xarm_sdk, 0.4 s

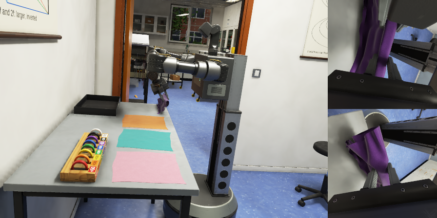R 342 -75 88, -47 22 -85, -87 -1 48, 27. L 342 11 88, -47 -23 -85, -87 0 49, 26. Base. Camera 546 1766 464, -11 -96 -25, -99 9 9
right.set_servo_cartesian([342.3, -74.5, 87.7, 150.3, 11.5, -95.9])
right.set_gripper_position(206)
left.set_servo_cartesian([342.3, 11.1, 87.6, 150.2, -11.3, -83.4])
left.set_gripper_position(201)
base.move(0.0, 0.0, 0.0)

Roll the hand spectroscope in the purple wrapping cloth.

right.set_servo_cartesian([283.7, -72.6, 80.0, 145.3, 10.7, -97.1])
right.set_gripper_position(169)
left.set_servo_cartesian([283.2, 14.1, 80.0, 145.2, -10.5, -82.4])
left.set_gripper_position(171)
base.move(0.2, 0.0, 0.0)
